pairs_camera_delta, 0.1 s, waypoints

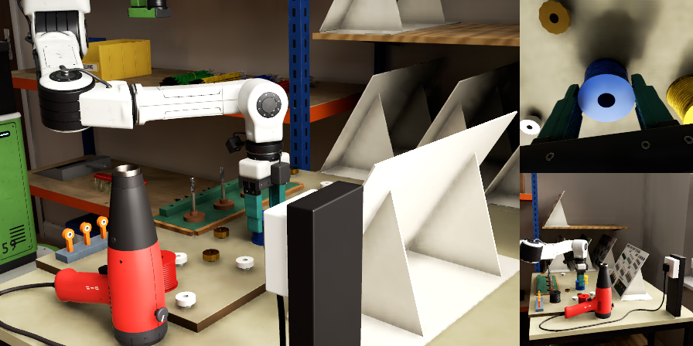R 12 87 1223, 3 96 28, 61 -24 75, 58. Base. Camera 484, -3 -96 -28

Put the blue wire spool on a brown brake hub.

position x=-7 y=-47 z=-11 rotation rx=-0.2 ry=+0.6 rz=-0.1 grip=-10 | base forward=+0 left=+0 turn_left=+0.0
